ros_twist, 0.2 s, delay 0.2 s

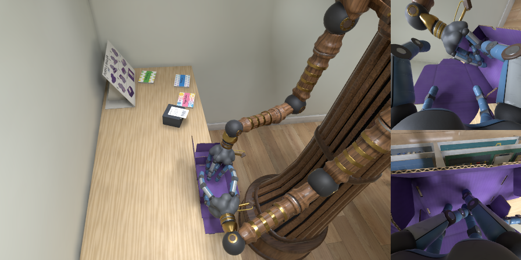R 591 -5 29, 29 23 -93, 70 62 37, 0, tips 0 28 160, 30 5 190, -1 37 190, -31 4 189. L 611 111 155, -3 -99 -12, -83 9 -55, 155, tips 0 87 179, 87 0 179, 0 -87 179, -86 0 179. Base. Camera 846 663 1107, -14 -67 -73, -99 16 5

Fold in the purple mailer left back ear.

right_twist: {linear: {x: -0.002, y: 0.000, z: 0.001}, angular: {x: 0.00, y: 0.00, z: 0.00}}
right_gripper: {position: 0.000}
right_thumb: {thumb_x: 0.000, thumb_y: 0.000, thumb_z: 0.000}
right_index: {index_x: 0.005, index_y: 0.000, index_z: -0.005}
right_middle: {middle_x: 0.000, middle_y: 0.000, middle_z: 0.000}
right_ring: {ring_x: 0.000, ring_y: 0.000, ring_z: 0.000}
left_twist: {linear: {x: -0.023, y: 0.004, z: -0.035}, angular: {x: -0.03, y: -0.13, z: 0.00}}
left_gripper: {position: 0.155}
left_thumb: {thumb_x: 0.000, thumb_y: 0.000, thumb_z: 0.000}
left_index: {index_x: 0.000, index_y: 0.000, index_z: 0.000}
left_middle: {middle_x: 0.000, middle_y: 0.000, middle_z: 0.000}
left_ring: {ring_x: 0.000, ring_y: 0.000, ring_z: 0.000}
cmd_vel: {linear: {x: 0.000, y: 0.000}, angular: {z: 0.00}}
